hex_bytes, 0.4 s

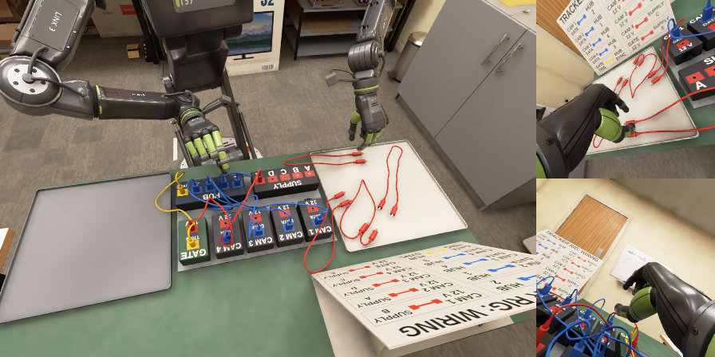R -75 451 336, 44 49 -75, 19 -87 -46, 19, tips 15 23 124, 15 70 125, 6 44 75, -10 40 66, -22 39 59. L 281 527 497, -1 100 0, -42 -1 91, 13, tips 15 -27 124, 15 -67 126, 6 -43 74, -10 -40 66, -21 -39 59. Base. Camera 625, 4 82 56, 100 -5 0

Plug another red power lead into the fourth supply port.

804800800800800800CDA80080080080080080080080080080080080080080080052C84F87F80A7D9ADADD7800800800800800800800800800800800800800800800800800800
